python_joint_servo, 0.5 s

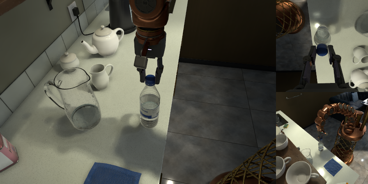R joints -10 10 21 9 -36 34 87, 558 -247 222, 1 0 -100, 94 -35 1, 30. Torso joints 608. Camera 629 157 584, -6 -69 -72, -99 13 -5
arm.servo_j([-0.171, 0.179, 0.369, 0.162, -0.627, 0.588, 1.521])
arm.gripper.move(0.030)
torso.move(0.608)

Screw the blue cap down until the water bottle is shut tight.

arm.servo_j([-0.267, 0.175, 0.427, 0.153, -0.721, 0.585, 2.248])
arm.gripper.move(0.000)
torso.move(0.606)
